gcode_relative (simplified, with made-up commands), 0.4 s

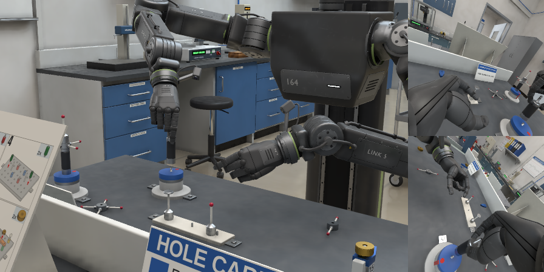R 507 -150 135, 0 0 -100, 72 69 0, 7, tips 13 25 104, 14 52 105, 5 38 53, -9 36 47, -18 35 43. L 521 7 107, 1 -90 -44, -100 -1 1, 21, tips 12 -16 105, 13 -62 105, 5 -36 63, -8 -34 55, -18 -32 50. Base. Camera 1348 604 416, -76 -60 -24, -62 78 1

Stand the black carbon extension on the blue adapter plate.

T1 G91 G1 X-3.8 Y-5.1 Z-1.7 A0.0 B0.0 C0.0 S0.0
T2 G91 G1 X-10.0 Y-81.9 Z-28.2 A-0.6 B-0.3 C-5.1 S21.3
